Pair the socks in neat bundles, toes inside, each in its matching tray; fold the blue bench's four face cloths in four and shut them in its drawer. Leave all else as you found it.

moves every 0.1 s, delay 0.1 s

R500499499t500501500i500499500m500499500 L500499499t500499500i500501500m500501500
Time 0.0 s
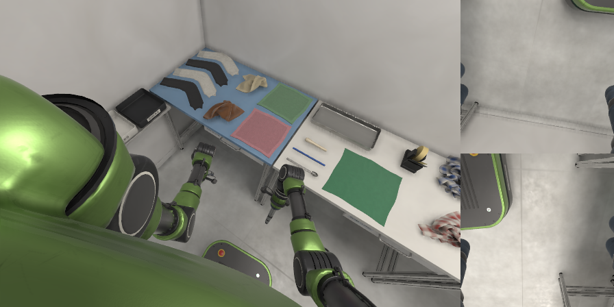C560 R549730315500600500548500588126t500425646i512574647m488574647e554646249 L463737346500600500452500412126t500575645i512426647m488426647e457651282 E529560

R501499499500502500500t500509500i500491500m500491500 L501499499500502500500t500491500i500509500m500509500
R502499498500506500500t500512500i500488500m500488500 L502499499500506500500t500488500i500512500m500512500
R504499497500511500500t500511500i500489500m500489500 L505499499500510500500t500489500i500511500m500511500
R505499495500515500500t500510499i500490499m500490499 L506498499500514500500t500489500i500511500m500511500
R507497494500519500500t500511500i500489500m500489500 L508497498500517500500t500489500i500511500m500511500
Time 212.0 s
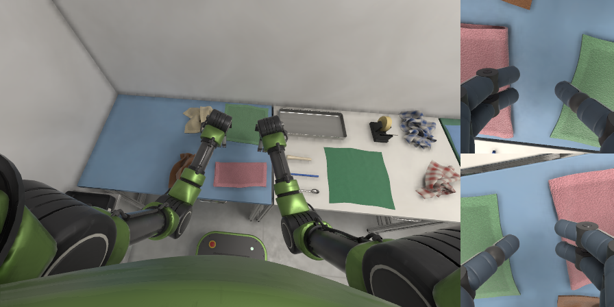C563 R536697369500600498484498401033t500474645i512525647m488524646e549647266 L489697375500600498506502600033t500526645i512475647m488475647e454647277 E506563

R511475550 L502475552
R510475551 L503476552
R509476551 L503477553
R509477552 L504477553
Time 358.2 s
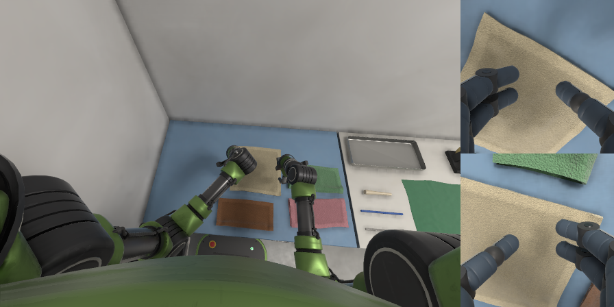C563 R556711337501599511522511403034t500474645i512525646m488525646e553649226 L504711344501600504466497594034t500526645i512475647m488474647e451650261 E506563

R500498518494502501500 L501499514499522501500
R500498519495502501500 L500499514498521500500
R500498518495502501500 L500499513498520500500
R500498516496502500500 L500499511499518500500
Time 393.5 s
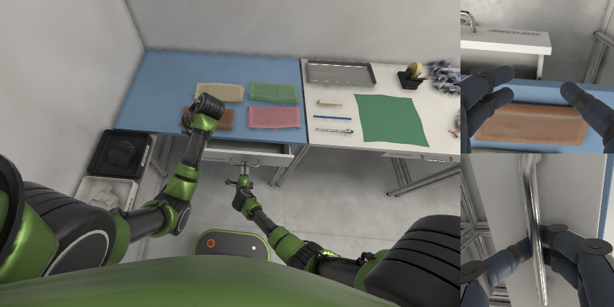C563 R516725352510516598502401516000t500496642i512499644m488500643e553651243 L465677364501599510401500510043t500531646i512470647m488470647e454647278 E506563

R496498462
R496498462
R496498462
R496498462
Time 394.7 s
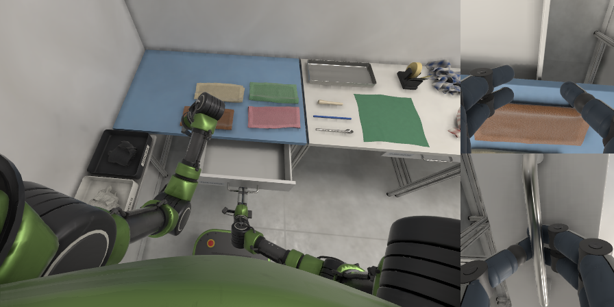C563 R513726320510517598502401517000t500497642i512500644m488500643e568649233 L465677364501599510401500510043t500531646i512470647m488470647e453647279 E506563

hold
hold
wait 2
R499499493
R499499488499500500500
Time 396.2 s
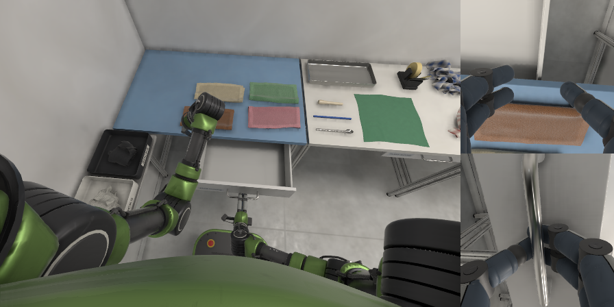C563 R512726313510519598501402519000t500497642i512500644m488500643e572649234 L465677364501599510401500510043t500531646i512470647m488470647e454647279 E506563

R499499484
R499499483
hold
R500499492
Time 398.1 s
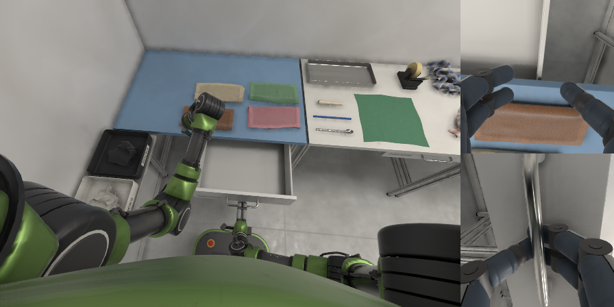C563 R512726304510519598502402519000t500497642i512500644m488500644e575648237 L465677364501599510401500510043t500531646i512470647m488470647e454647279 E506563

R499499484
R499499487
hold
R500499495
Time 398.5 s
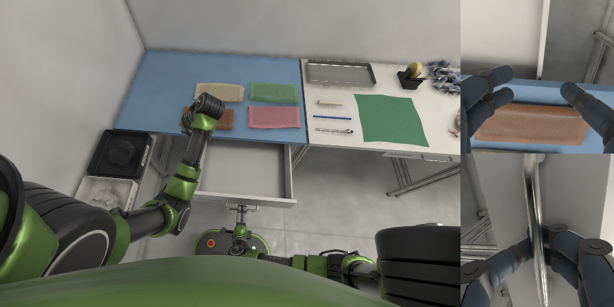C563 R511726300510519598501402519000t500497642i512500644m488500643e576648239 L465677364501599510401500510043t500531646i512470647m488470647e454647279 E506563

hold
hold
R500499493
R499499488
R499499485
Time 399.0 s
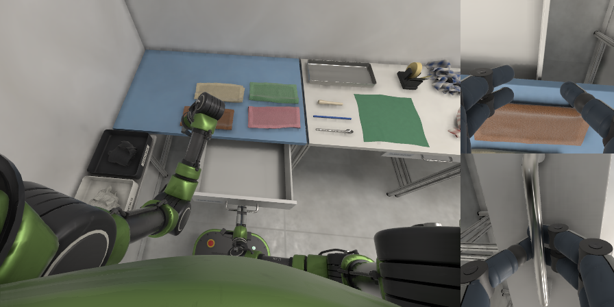C563 R511726298510519598502402519000t500497642i512500644m488500644e576648239 L465677364501599510401500510043t500531646i512470647m488470647e454647279 E506563

R499499484
R499499488
Ri500482489
hold
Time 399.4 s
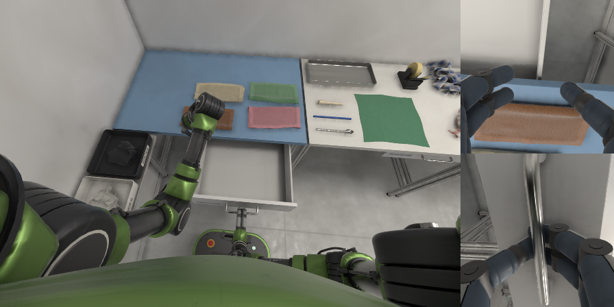C563 R511726295510519598501402519000t500497642i512500644m488501644e576648240 L465677364501599510401500510043t500531646i512470647m488470647e454647278 E506563

hold
R500499495t500517490i500486492m500487493 L500499497502497499500t500499500i500501500m500501500
R501499499t500506497i500495498m500495498 L500501497505493497500t500495499i500504499m500503499
R501499500t500499500i500501500m500501500 L499503497507489495500t500499500i500501500m500501500
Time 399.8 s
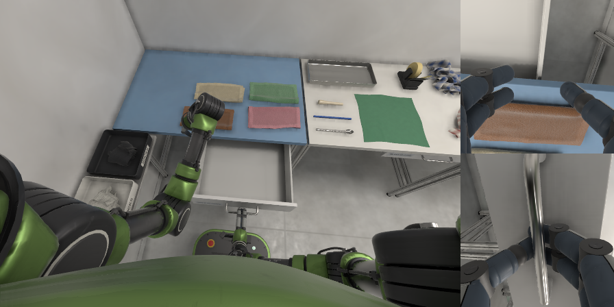C563 R511726295510519598502402519000t500497642i512501644m488501644e576648240 L465677363502599511400501509043t500530646i512471647m488471647e453647278 E506563

Rt500495501i500507501m500506501 L498504498509486494500i500501500m500501500
Rt500484502i500517501m500516501 L498505498510483493500t500501500
Rt500479502i500519501m500519501 L499507498512482492500
Rt500483502i500518501m500518501 L499507498512481491500
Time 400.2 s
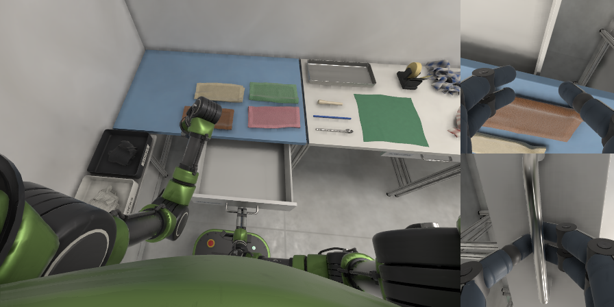C563 R511726297510519598502402519007t500487644i512511646m488510645e576648241 L465678364506597522400507493040t500529645i512472647m488472646e452648276 E506563

R500500500i500512501m500512501 L499506498513481491500
Rt500496501 L498506497512480491500
Rt500498500 L498506497512480491500
L498506497512480491500
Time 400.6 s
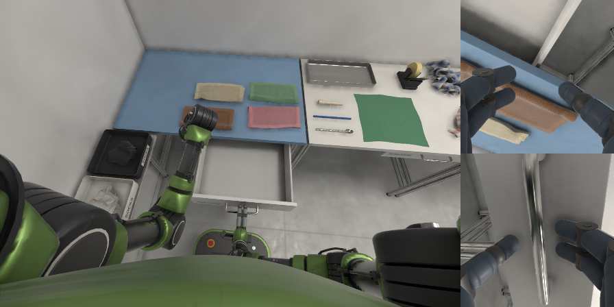C563 R511726297510519598502402519034t500474646i512525647m488525646e576648240 L465681364509593537406520474040t500529645i512472647m488472646e450649270 E506563

L499506497513480491500
R500499496 L499505497513480491500
R499498493499500501500 L499505496512481491500
R499498487 L499505497510481489500
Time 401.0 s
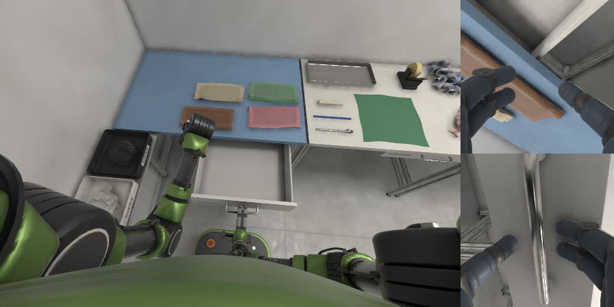C563 R511726296510519598502402519035t500473645i512526647m488525646e576648241 L464683363508585552416534457040t500529645i512472647m488472646e448650264 E506563

R499497483498500500500 L499505497507481488500
R498496478498500500500 L499504498505481486500
R498494477497500500500 L499504497504481485500
R500486480496501503500 L499505497503482484500
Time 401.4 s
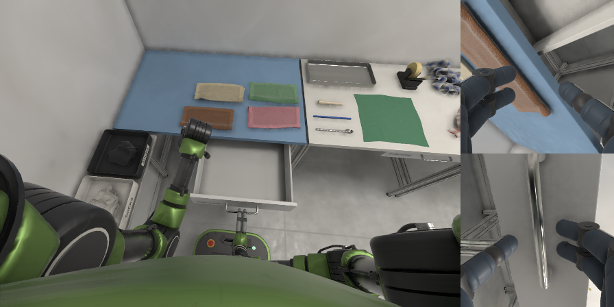C563 R511725291510521597502402521035t500473645i512526647m488525646e577648243 L464684363507580560433548444040t500529645i512472647m488472646e446650260 E506563

R503476486494501505500 L499505497503482483500
R506464489491502508500 L498504497502482483500
R508456492488503510500 L499503496502481483500
R510455494487505512500 L499503496502481484500
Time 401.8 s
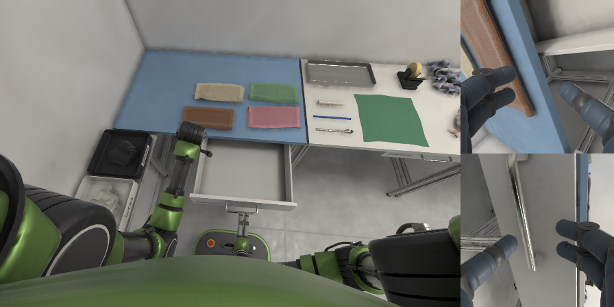C563 R512717286509530595508405529035t500473645i512526647m488525646e583646245 L464686363509576564456561434040t500529645i512472647m488472646e445651257 E506563

R511458497486507514500 L499503496503482484500
R511463501487508515500 L498503496503482484500
R511467506488510516500 L498503496503482483500
R512471510489510516500 L499504496502482483500
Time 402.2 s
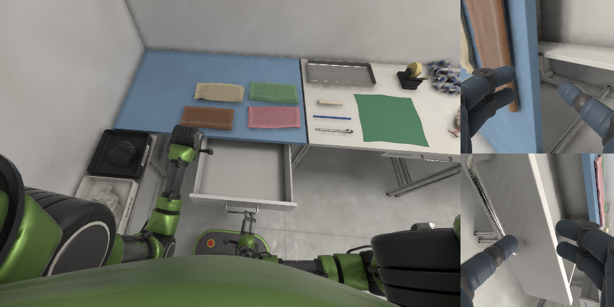C563 R515704285510546588525413543035t500473645i512526647m488525646e595641242 L463687362508573568482568429040t500529645i512472647m488472646e444651254 E506563

R513473514489511516500 L499503496502482484500
R514476517489511516500 L499502496499481486500
R513478519489511516500 L499502496496480488500
R513482521489511516500 L499501496493479490500
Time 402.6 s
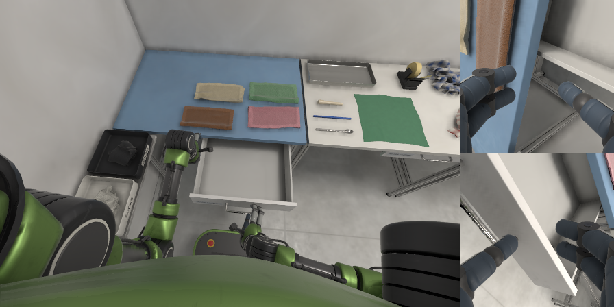C563 R519696290511560579546426549035t500473645i512526647m488525646e601637228 L463688361506571570510570429040t500529645i512472647m488472646e443651250 E506563

R513485523489511516500 L499501496491479491500
R513488524489512516500 L499501495490480491500
R513492524489512516500 L499501495489480491500
R513495525489514514500 L499501495489480491500
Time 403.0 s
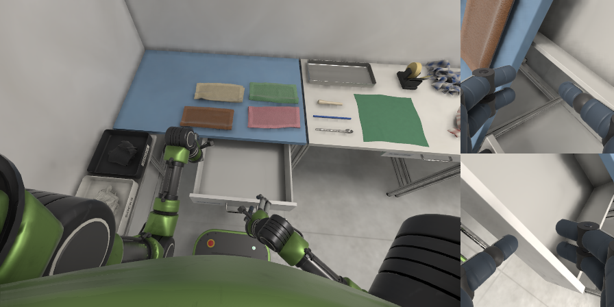C563 R524692297509571569564443551035t500473645i512526647m488525646e592635207 L462689359498577563534560428040t500529645i512472647m488472646e444651253 E506563

R513497526488515511500 L499501495489479492500
R513498527488517509500 L498502494489479492500
R513498528488517508500 L498501494489479492500
R513499529488517508500 L498501493489480491500
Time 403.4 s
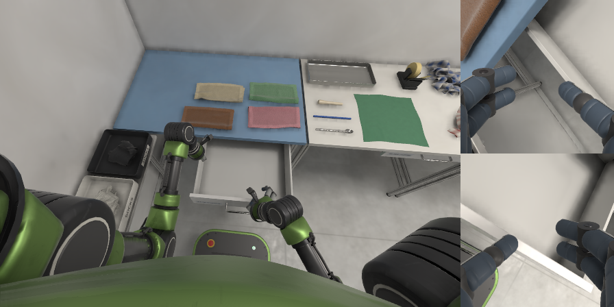C563 R528691305510581558579459545035t500473645i512526647m488525646e574639202 L462690358492585552556547432040t500529645i512472647m488472646e445651257 E506563

R513499531487517508500 L499501492489480491500
R513499532487518508500 L499501492489480491500
R513498534487518508500 L498500492489479492500
R513498535488518508500 L498500492489479492500
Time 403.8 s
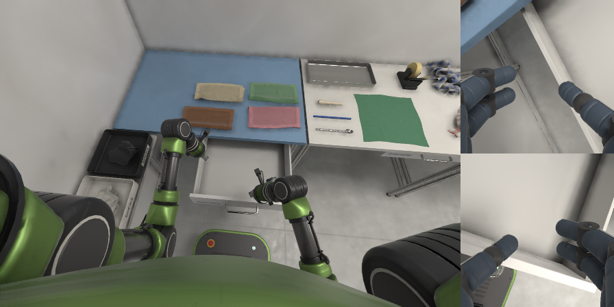C563 R532691315512590543590472533035t500473645i512526647m488525646e562645211 L462690355490592539575532442040t500529645i512472647m488472646e445651259 E506563

R514498537488517508500 L498501491490479492500
R514499538488517508500 L498501491490480491500
R514498539488517509500 L498500490490480491500
R513498540488517509500 L498500490489480491500
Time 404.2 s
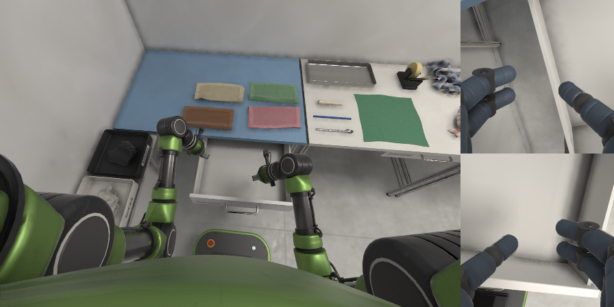C563 R537691327510596528597485517035t500473645i512526647m488525646e555650227 L461691352492596525589518458040t500529645i512472647m488472646e445650261 E506563

R513498540488516508500 L498500490490480492500
R509499529491512505500 L498500493492486495500
R505499516 L499499496496492497500
R502499504
